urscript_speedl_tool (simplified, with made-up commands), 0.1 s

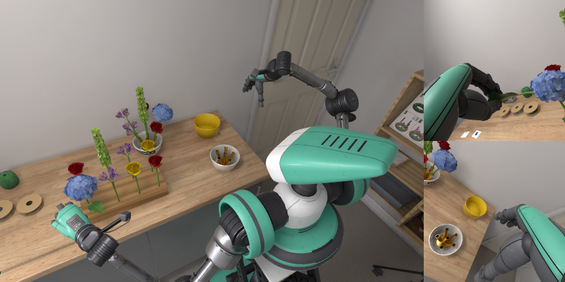R 201 604 908, 0 100 0, -47 0 88, 96, tips 15 -12 123, 21 106 124, 4 106 125, -13 107 122, -28 104 102. L -408 756 435, -54 72 44, 60 69 -40, 0, tips 15 -43 123, 24 -57 125, 7 -57 125, -10 -43 56, -22 -42 51. Base. Camera 1091, 3 69 72, 100 -5 0

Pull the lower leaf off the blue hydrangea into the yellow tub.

right: speedl(in_tool([0.000, 0.000, 0.000, 0.00, 0.00, 0.00]), a=5)
right: rq_move(0)
right: set_thumb([0.000, 0.000, 0.000])
right: set_index([0.000, 0.000, 0.000])
right: set_middle([0.000, 0.000, 0.000])
right: set_ring([0.000, 0.000, 0.000])
right: set_little([0.000, 0.000, 0.000])
left: speedl(in_tool([0.000, 0.000, 0.000, 0.00, 0.00, 0.00]), a=5)
left: rq_move(255)
left: set_thumb([0.007, -0.011, -0.003])
left: set_index([0.000, 0.000, 0.000])
left: set_middle([0.000, 0.000, 0.000])
left: set_ring([0.000, 0.000, 0.000])
left: set_little([0.000, 0.000, 0.000])
set_base([0.000, 0.000, 0.00])
